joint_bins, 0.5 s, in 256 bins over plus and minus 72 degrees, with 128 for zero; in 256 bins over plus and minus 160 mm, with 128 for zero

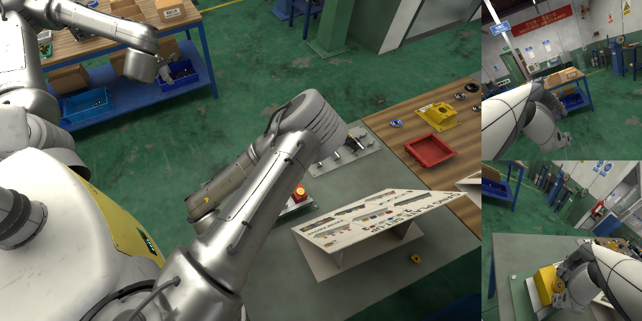R joints 100 14 -124 138 -152 81 -32, 355 -55 108, 0 -1 -100, 96 28 0, 33, tips 14 26 134, 26 75 135, 7 75 136, -11 43 71. L joints 99 89 -97 133 -125 102 -40, 499 422 359, 35 15 -93, -25 -94 -24, 33, tips 15 -26 134, 26 -75 135, 7 -75 135, -11 -43 71. Torso joints 839. Base. Camera 216 -301 880, 33 44 -84, 71 -70 -9

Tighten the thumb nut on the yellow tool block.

111 157 139 131 110 111 74 66 128 131 128 128 125 128 128 124 128 128 128 128 128 128 128 128 128 128 128 81 128 128 128 128 128 128 128 128 128 128 128 128 130 128 128 128
